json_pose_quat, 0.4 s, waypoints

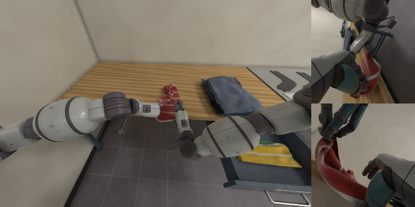R 682 -88 809, 84 10 -53, 53 7 85, 89, tips 21 3 153, 30 113 155, 6 113 155. L 619 67 882, 67 7 -74, -10 100 0, 0, tips 19 -52 154, 29 -65 155, 5 -64 155. Base. Head 5 45. Camera 235 7 1329, 70 6 -71, 9 -100 0
{"right": {"position": [0.682, -0.088, 0.809], "rotation": [0.321, 0.579, 0.656, 0.363], "gripper": 0.089, "thumb": [0.021, 0.003, 0.153], "index": [0.030, 0.113, 0.155], "middle": [0.006, 0.113, 0.155]}, "left": {"position": [0.619, 0.067, 0.882], "rotation": [0.358, -0.045, 0.932, 0.018], "gripper": 0.000, "thumb": [0.019, -0.052, 0.154], "index": [0.029, -0.065, 0.155], "middle": [0.005, -0.064, 0.155]}, "base": [0.000, 0.000, 0.000], "head": [0.087, 0.785]}

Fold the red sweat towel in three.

{"right": {"position": [0.680, -0.091, 0.812], "gripper": 0.090, "thumb": [0.022, 0.004, 0.153], "middle": [0.006, 0.114, 0.155]}, "left": {"position": [0.619, 0.066, 0.882], "thumb": [0.025, -0.084, 0.140], "index": [0.029, -0.044, 0.146], "middle": [0.006, -0.054, 0.150]}, "base": [0.001, 0.000, 0.000]}
